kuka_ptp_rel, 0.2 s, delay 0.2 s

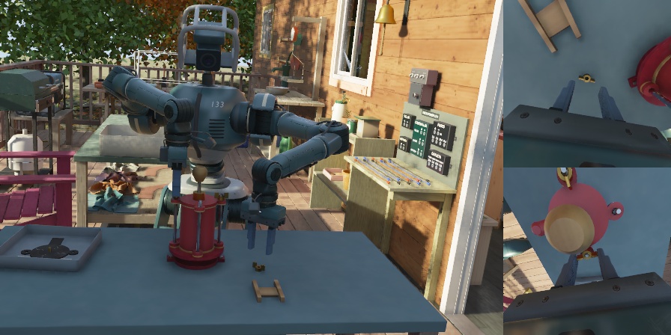R joints 112 -5 -115 58 -57 81 -52, 520 51 202, 0 0 -100, 96 29 0, 37. L joints 91 49 -103 87 -89 78 15, 511 285 68, 0 0 -100, -38 -92 0, 45. Torso joints 384. Base. Camera 1737 419 587, -96 -14 -24, -16 98 7

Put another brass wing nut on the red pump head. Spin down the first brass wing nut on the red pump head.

R: PTP_REL {A1 0.28, A2 0.85, A3 0.05, A4 0.81, A5 -0.10, A6 -0.02, A7 -0.09}
R: GRIP(51.7)
L: PTP_REL {A1 -2.05, A2 -0.32, A3 -0.47, A4 -0.50, A5 -1.23, A6 -2.18, A7 -0.17}
L: GRIP(47.7)
